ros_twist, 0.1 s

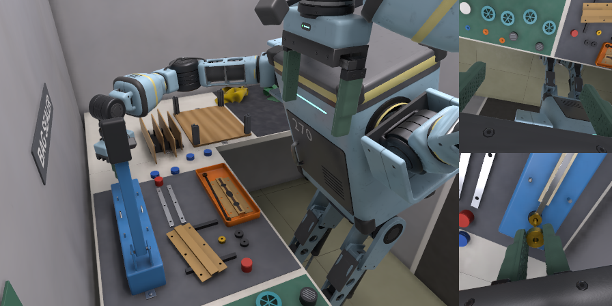R 595 -245 961, 0 0 -100, 76 65 0, 18. L 335 289 1344, 0 0 -100, 0 -100 0, 110. Base. Camera 592 634 1529, -31 -79 -53, -93 37 -1

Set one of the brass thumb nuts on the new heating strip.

right_twist: {linear: {x: 0.000, y: 0.001, z: -0.053}, angular: {x: -0.01, y: -0.04, z: 0.01}}
right_gripper: {position: 0.000}
left_twist: {linear: {x: 0.000, y: 0.000, z: 0.000}, angular: {x: 0.00, y: 0.00, z: 0.00}}
left_gripper: {position: 0.110}
cmd_vel: {linear: {x: 0.000, y: 0.000}, angular: {z: 0.00}}
